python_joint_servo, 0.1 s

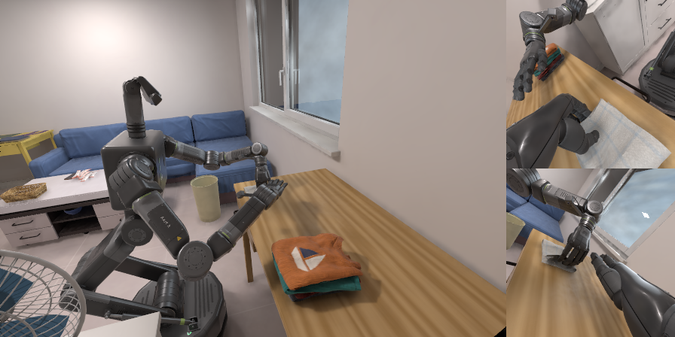R joints 44 42 -36 101 85 -49 -33, 538 -115 829, 22 38 -90, 45 78 44, 29, tips 55 104 74, 27 143 96, 4 153 102, -17 145 97, -40 123 85. L joints 62 18 -43 74 77 -93 -62, 529 66 785, 2 6 -100, 21 98 6, 11, tips 15 -34 123, 21 -60 126, 3 -62 125, -13 -62 122, -29 -65 110. Torso joints 207. Base. Camera 288 -955 1362, 19 90 -39, 97 -23 -7
right.servo_j([0.762, 0.729, -0.626, 1.754, 1.476, -0.853, -0.574])
right.gripper.move(0.029)
right.move_thumb(0.055, 0.104, 0.074)
right.move_index(0.027, 0.143, 0.096)
right.move_middle(0.004, 0.153, 0.102)
right.move_ring(-0.017, 0.145, 0.097)
right.move_little(-0.040, 0.123, 0.085)
left.servo_j([1.080, 0.311, -0.758, 1.295, 1.342, -1.615, -1.082])
left.gripper.move(0.011)
left.move_thumb(0.015, -0.034, 0.123)
left.move_index(0.021, -0.060, 0.126)
left.move_middle(0.003, -0.062, 0.125)
left.move_ring(-0.013, -0.062, 0.122)
left.move_little(-0.029, -0.065, 0.110)
torso.move(0.207)
base.move(0.000, 0.000, 0.000)

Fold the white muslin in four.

right.move_thumb(0.055, 0.104, 0.075)
right.move_index(0.027, 0.144, 0.097)
right.move_middle(0.004, 0.152, 0.102)
right.move_ring(-0.018, 0.144, 0.097)
right.move_little(-0.040, 0.123, 0.084)
left.servo_j([1.079, 0.304, -0.760, 1.297, 1.333, -1.606, -1.059])
left.gripper.move(0.034)
left.move_thumb(0.015, -0.022, 0.124)
left.move_index(0.021, -0.071, 0.125)
left.move_middle(0.004, -0.071, 0.125)
left.move_ring(-0.012, -0.070, 0.122)
left.move_little(-0.028, -0.072, 0.110)
